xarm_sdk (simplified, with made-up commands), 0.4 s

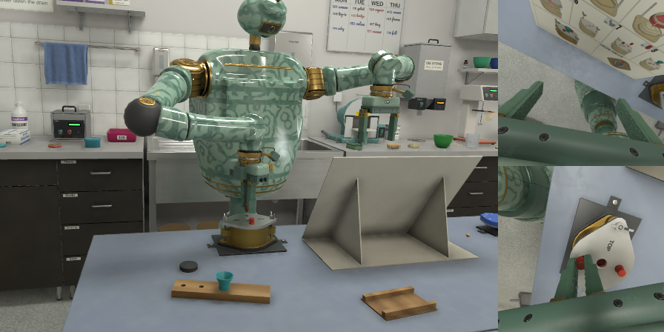R 292 -146 105, 0 0 -100, 96 27 0, 12. L 384 240 296, 0 0 -100, 0 -100 0, 110. Base. Camera 1243 -685 443, -85 48 -20, 48 87 4
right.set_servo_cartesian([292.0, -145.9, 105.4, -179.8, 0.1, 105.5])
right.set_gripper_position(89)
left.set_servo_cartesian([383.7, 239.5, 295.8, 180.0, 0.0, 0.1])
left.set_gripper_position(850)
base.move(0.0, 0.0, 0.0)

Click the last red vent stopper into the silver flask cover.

right.set_servo_cartesian([295.4, -148.4, 103.5, -179.9, 0.1, 105.4])
right.set_gripper_position(54)
left.set_servo_cartesian([383.6, 239.8, 295.7, 180.0, 0.0, 0.1])
